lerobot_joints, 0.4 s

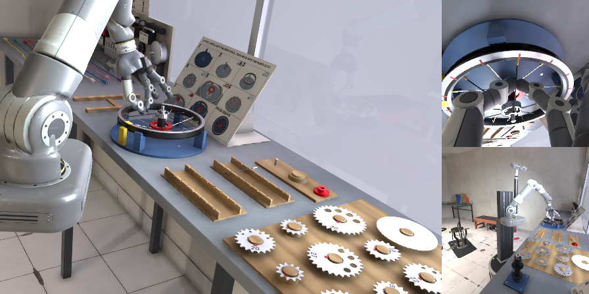R joints -54 33 32 94 -64 77 30, 284 540 86, 35 -7 -93, 60 78 16, 0, tips 0 -11 176, 30 106 171, 0 10 178, -30 105 171. Torso joints 680. Base. Camera 232 -864 552, 21 90 -38, 98 -16 15
{"j1.pos": -53.8, "j2.pos": 33.3, "j3.pos": 31.7, "j4.pos": 94.4, "j5.pos": -64.3, "j6.pos": 76.8, "j7.pos": 30.2, "grip.pos": 0, "thumb_x.pos": 0.0, "thumb_y.pos": -10.8, "thumb_z.pos": 175.9, "index_x.pos": 30.3, "index_y.pos": 105.6, "index_z.pos": 171.2, "middle_x.pos": 0.0, "middle_y.pos": 10.3, "middle_z.pos": 178.0, "ring_x.pos": -30.3, "ring_y.pos": 105.0, "ring_z.pos": 170.9, "t1.pos": 679.8, "forward.pos": 0.0, "left.pos": 0.0, "turn_left.pos": 0.0}

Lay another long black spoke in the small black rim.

{"j1.pos": -48.3, "j2.pos": 32.0, "j3.pos": 34.8, "j4.pos": 97.0, "j5.pos": -58.4, "j6.pos": 69.7, "j7.pos": 30.3, "grip.pos": 0, "thumb_x.pos": 0.0, "thumb_y.pos": -7.2, "thumb_z.pos": 174.3, "index_x.pos": 30.3, "index_y.pos": 105.2, "index_z.pos": 171.4, "middle_x.pos": 0.0, "middle_y.pos": 4.1, "middle_z.pos": 175.8, "ring_x.pos": -30.3, "ring_y.pos": 104.9, "ring_z.pos": 171.0, "t1.pos": 679.8, "forward.pos": 0.0, "left.pos": 0.0, "turn_left.pos": 0.0}
